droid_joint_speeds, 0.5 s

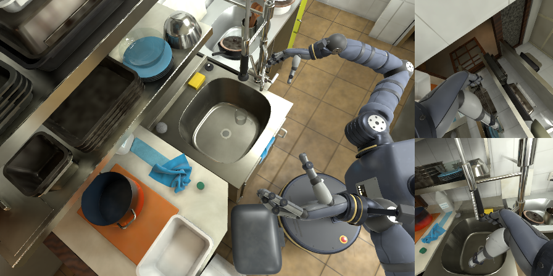R joints 101 141 -73 125 -80 55 -122, 282 -548 1159, 64 39 -66, 54 -84 2, 96, tips 15 -11 123, 21 104 125, 4 105 126, -12 106 121, -27 100 104. L joints 141 26 -90 114 -139 66 7, 467 -72 1499, 48 -86 17, -87 -50 -4, 96, tips 15 12 123, 21 -106 124, 4 -106 125, -13 -107 122, -28 -104 102. Torso joints 685. Camera 596 14 2018, 3 -37 -93, -98 18 -10

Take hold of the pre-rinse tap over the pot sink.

[0.12, -0.18, -0.27, -0.19, -0.28, -0.46, 0.45, 0.00, 0.000, 0.000, 0.000, 0.000, 0.000, 0.000, 0.000, 0.000, 0.000, 0.000, 0.000, 0.000, 0.000, 0.000, 0.000, 0.00, 0.00, 0.00, 0.01, 0.00, 0.01, 0.01, 0.00, 0.000, 0.000, 0.000, 0.000, 0.000, 0.000, 0.000, 0.000, 0.000, 0.000, 0.000, 0.000, 0.000, 0.000, 0.000, 0.002]
